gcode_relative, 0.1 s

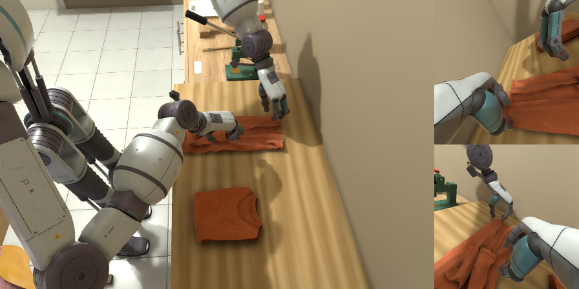R 500 -58 80, 8 20 -98, 98 16 12, 42, tips 21 27 154, 30 89 155, 6 89 155. L 692 64 53, 9 -6 -99, -48 87 -10, 31, tips 21 -32 153, 30 -84 155, 6 -84 154. Base. Camera 437 -731 922, 4 60 -80, 100 -7 0

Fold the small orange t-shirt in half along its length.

T1 G91 G1 X9.2 Y-0.7 Z1.3 A0.2 B0.0 C0.0 S41.6
T2 G91 G1 X-1.0 Y-0.6 Z2.3 A-0.7 B0.6 C1.9 S41.2
